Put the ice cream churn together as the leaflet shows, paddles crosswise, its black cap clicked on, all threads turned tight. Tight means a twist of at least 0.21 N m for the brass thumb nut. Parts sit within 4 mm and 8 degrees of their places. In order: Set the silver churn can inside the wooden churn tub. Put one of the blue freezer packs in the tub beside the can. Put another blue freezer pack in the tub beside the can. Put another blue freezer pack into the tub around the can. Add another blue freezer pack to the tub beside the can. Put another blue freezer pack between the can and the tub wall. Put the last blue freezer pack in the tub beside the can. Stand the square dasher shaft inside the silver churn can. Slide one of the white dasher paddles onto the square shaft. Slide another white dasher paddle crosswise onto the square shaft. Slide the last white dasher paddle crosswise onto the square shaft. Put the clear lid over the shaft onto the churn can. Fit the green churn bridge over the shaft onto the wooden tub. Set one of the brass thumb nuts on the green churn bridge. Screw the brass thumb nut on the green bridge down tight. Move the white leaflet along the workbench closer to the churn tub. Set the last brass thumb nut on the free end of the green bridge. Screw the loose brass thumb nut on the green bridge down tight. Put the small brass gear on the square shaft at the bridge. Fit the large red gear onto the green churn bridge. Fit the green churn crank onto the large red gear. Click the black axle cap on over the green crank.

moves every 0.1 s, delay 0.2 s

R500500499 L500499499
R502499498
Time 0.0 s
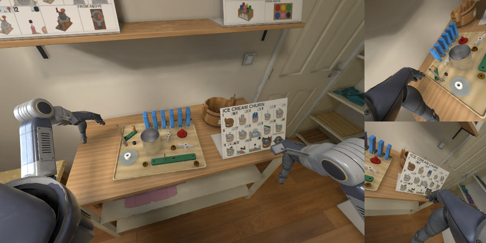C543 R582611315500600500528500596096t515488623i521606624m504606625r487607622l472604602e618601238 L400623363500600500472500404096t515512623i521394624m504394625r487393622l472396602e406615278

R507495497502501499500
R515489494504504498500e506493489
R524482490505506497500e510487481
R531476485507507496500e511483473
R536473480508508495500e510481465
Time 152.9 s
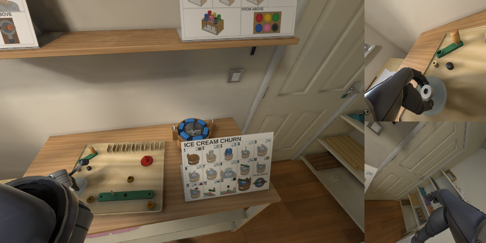C543 R620580281539591516553464577096t515488623i521606624m504606625r487607622l472604602e616572186 L369678324500600500586500449035t515479625i523429625m506430625r490460566l478461559e380573256

Lt500494500i500501500
Lt501495499i500504499m500503499
Lt501489497i499507498m500507498r500499498l500499498
Lt502483495i499511497m500510497r500500497l501500497
Lt501482495i499511497l501499497
Lr500500497l501499498
L500496499r500500497l501499498
L501487500l500500498
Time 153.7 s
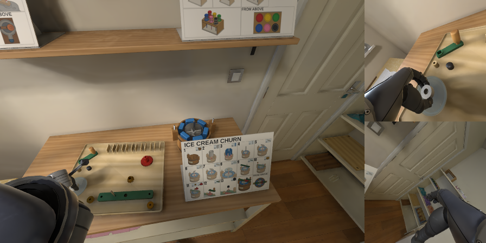C543 R620580281539591516553464577096t515488623i521606624m504606625r487607622l472604602e616572186 L369678324500600500586500449029t515475624i524432625m506431625r490460563l479460556e380573256

L509479505500501500500r500500497l500500498
L523474512500503500500
L535474518500504500500r500499497l500499498e499487517
L542478522500505500500e500492523
L545481524500505500500e501496526
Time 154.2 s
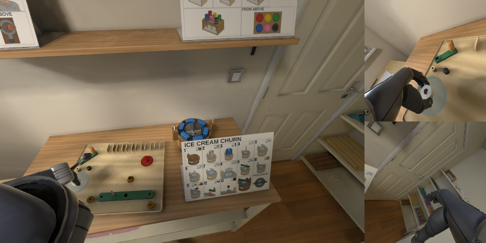C543 R620579281539591516553464577096t515488623i521606624m504606625r487607622l472604602e617572186 L376669328499600500585500447029t515475624i524432625m506431625r490460559l479460553e379568256

L544481524500505500500t502482495r500499499l500499499e503498529
L544481523500505500500e504498530
L544482523500505500500e506500532
L544482523500505499500r500499499e508500533
L545482523500505499500e511501535
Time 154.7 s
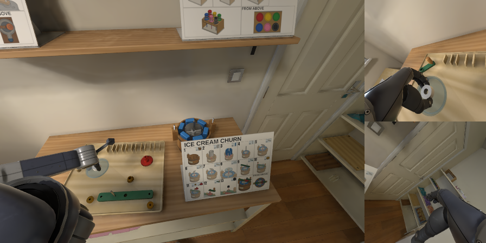C543 R620579281539591516553464577096t515488623i521606624m504606625r487607622l472604602e616572186 L400658341499600500579501439029t515475624i524432625m506431625r490458557l478458551e380565271

L545481523500505500500e513500536
L545481523500505500500e516500537
L544482524500505500500e519500537
L544482523500505500500e521499536
L544481523500505500500e523497535
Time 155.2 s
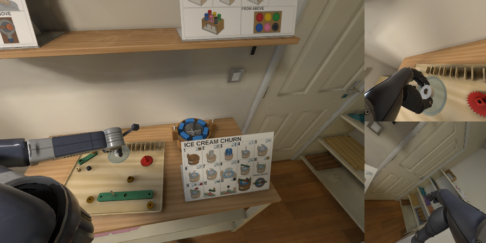C543 R620579281539591516553464577096t515488623i521606624m504606625r487607622l472604602e616572186 L425648355499600500573500432029t515475624i524432625m506431625r490458556l478458551e387565290

L544481523501505500500e526496534
L543481523501505500500e528495532
L544481523500505499500
L544481523500505499500
L543481523500505500500t503482495r500499499
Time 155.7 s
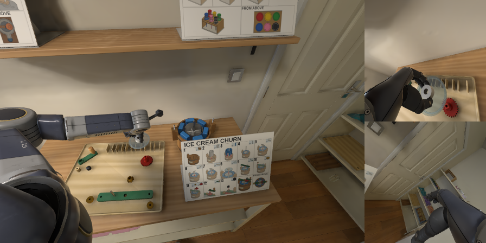C543 R620579281539591516553464577096t515488623i521606624m504606625r487607622l472604602e616572186 L450638368499600500566500425029t515475624i524432625m506431625r490458556l478458551e400563310

L544481523501505500500e537495525
L544481523501505500500e538492523
L544481523501505500500e540493520
L543481523500505500500e540495517
L543481523500505499500e540495514
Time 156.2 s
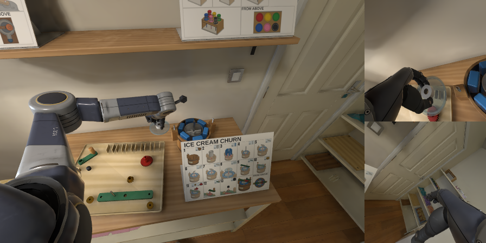C543 R620579281539591516553464577096t515488623i521606624m504606625r487607622l472604602e616572185 L474628381499600500559500419029t516475624i524432625m506431625r490457556l478458551e419561324

L543482523501505499500
L542486522501505500500
L540492521501505500500
L528502515
L511512506501501500500
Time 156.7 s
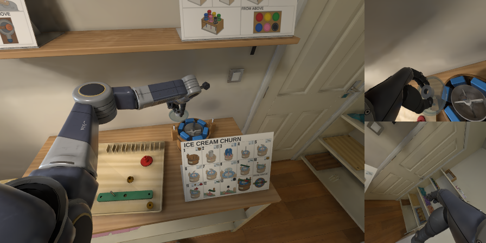C543 R620579281539591516553464577096t515488623i521606624m504606625r487607622l472604602e616572185 L499620395499600500551500414029t516475624i524432625m506431625r490457556l478458551e442559331

L500513500
L496507499
L497502499
hold
hold
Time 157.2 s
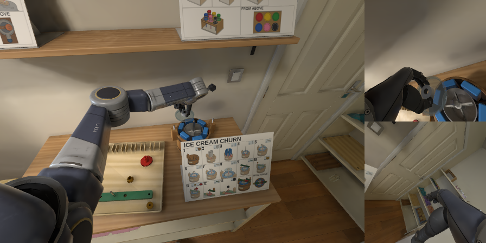C543 R620579281539591516553464577096t515488623i521606624m504606625r487607622l472604602e616572185 L504624398499600500549500413029t516475624i524432625m506431625r490457556l478458551e451563332

L500500499
L506502497e507499500
L513505494e513500500
L521508492499501499500e520503500
L525510491e523507499
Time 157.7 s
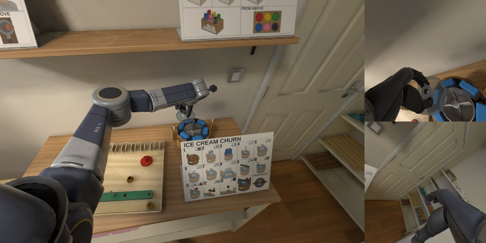C543 R620579281539591516553464577096t515488623i521606624m504606625r487607622l472604602e616572185 L506625397499600500549501413029t516475624i524432625m506431625r490457556l478458551e452562332

L521509492
L514508494
L507507496
L501507498
L499506499500500499500
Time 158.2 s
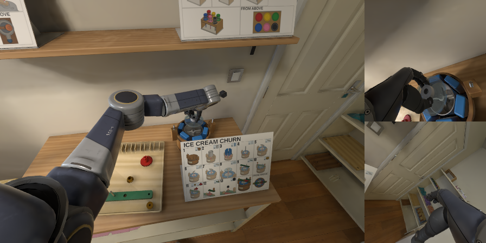C543 R619580281539591516553464577096t515488623i521606624m504606625r487607622l472604602e615572185 L517630394500600499549499413029t516475624i524432625m506431625r490457556l478458551e461565331

L498506499t501483495
hold
hold
L499499499
hold
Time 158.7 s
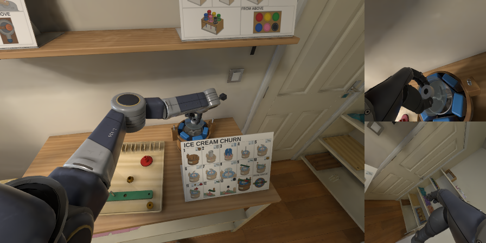C543 R620580281539591516553464577096t515488623i521606624m504606625r487607622l472604602e615572185 L517633393501600499549499413029t515475624i524432625m506431625r490457556l478458551e462568331

hold
hold
L498499499
L497499499
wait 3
L499507499499500500500
L499516499498500499500
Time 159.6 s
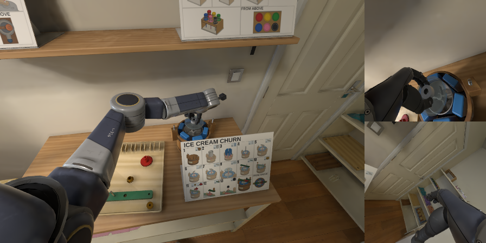C543 R620580281539591516553464577096t515488623i521606624m504606625r487607622l472604602e615572185 L517633393501600499549499413029t515475624i524432625m506431625r490457556l478458551e462568331

L499522499497500498500
L498523499497500498500
L499518499
L499511499
L498504500
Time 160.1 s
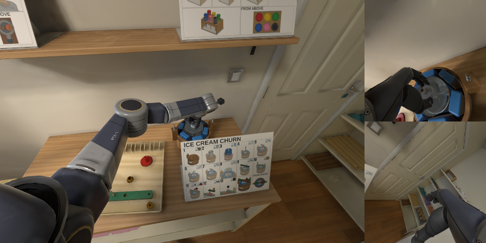C543 R620580281539591516553464577096t515488623i521606624m504606625r487607622l472604602e615572185 L517642393503600495548494413029t515475624i524432625m506431625r490457556l478458551e463573330

L497500501e502497500
L497499501
L498499501
L499501499502500501500
L500502497504501502500
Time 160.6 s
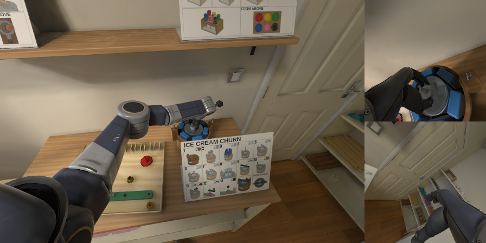C543 R620580281539591516553464577096t515488623i521606624m504606625r487607622l472604602e615572185 L517646394503600495548494413029t515475624i524432625m506431625r490457556l478458551e464574330

L500502497503501502500
L499501497
L499501498
L499502498t501487497i499508498m500506498
Lt500496499i499503499m500502499
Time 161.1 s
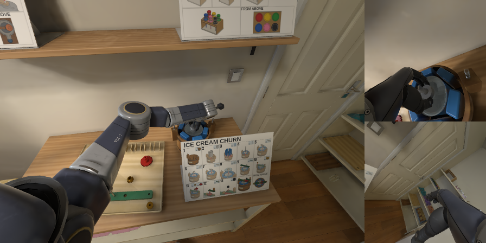C543 R620580281539591516553464577096t515488623i521606624m504606625r487607622l472604602e615572185 L517647393500600499548499412029t515475624i524432625m506431625r490457556l478458551e465574330

L499500499t500501500i500499500m500499500
Lt500502500i500498500m500498500
L499499499t500503500i500496500m500497500
Lt500504500i500496500m500496500
L498499499t500508500i500490500m500492500r500502504l501502502
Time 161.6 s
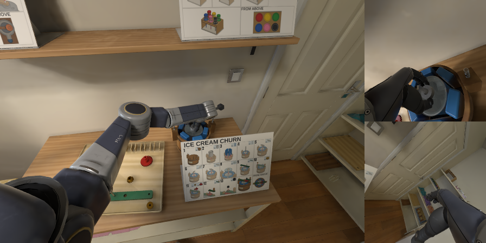C543 R620580281539591516553464577096t515488623i521606624m504606625r487607622l472604602e615572185 L517647393500600499548499412032t515477624i524430625m507430625r490457556l478458551e465575330

Ll500501503
Li500493500r500502507l500502506
Li500499500r500500504
L499493499r500500502l500500503
L499484499r500500502l501500502
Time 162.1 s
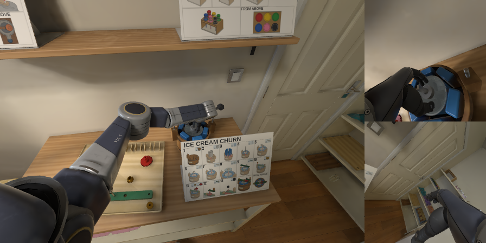C543 R620580281539591516553464577096t515488623i521606624m504606625r487607622l472604602e615572185 L517647393500600499548499412050t515485624i524420625m507421625r490459560l478460555e465575330

L496475497500502500500r500501503
L493470494500506500500t500499500i500502500m500501500r500501503l501501502
L488476490500511500500t500495500m500502500l500500501e471484504
L484486486500515500500t500499500m500501500e464487502
L482494484500517500500e461492499
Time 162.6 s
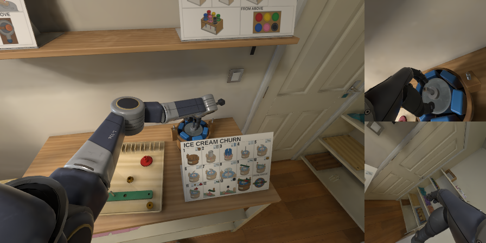C543 R620580281539591516553464577096t515488623i521606624m504606625r487607622l472604602e615572185 L516638392500600499544499410050t515486624i524420625m507421625r490460565l479461559e459570331

L482498484500518499500m500499500e462496497
L483500484500518499500e464496495
L483501484500518500500
L483502484499518500500
L483502484499518500500
